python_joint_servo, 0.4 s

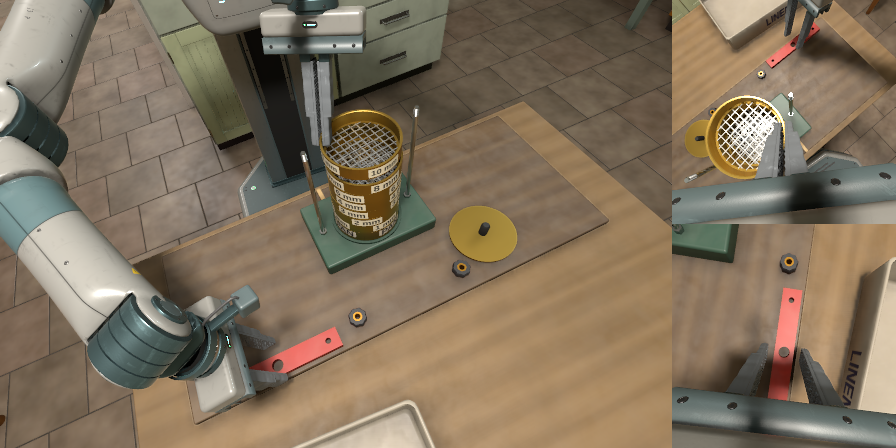R joints 83 23 -92 52 -78 76 -69, 780 -180 58, -2 26 -97, 100 9 0, 50. L joints 102 25 -90 123 -100 82 73, 543 9 254, 34 -17 -92, -45 -89 0, 4. Torso joints 679. Base. Camera 944 -65 644, -53 9 -84, 33 94 -10
right.servo_j([1.444, 0.405, -1.611, 0.906, -1.365, 1.323, -1.201])
right.gripper.move(0.050)
left.servo_j([1.779, 0.439, -1.565, 2.146, -1.738, 1.423, 1.270])
left.gripper.move(0.004)
torso.move(0.679)
base.move(0.000, 0.000, 0.000)

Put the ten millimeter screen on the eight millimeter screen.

right.servo_j([1.444, 0.401, -1.611, 0.903, -1.366, 1.322, -1.199])
left.servo_j([1.780, 0.442, -1.566, 2.149, -1.738, 1.425, 1.271])
left.gripper.move(0.000)
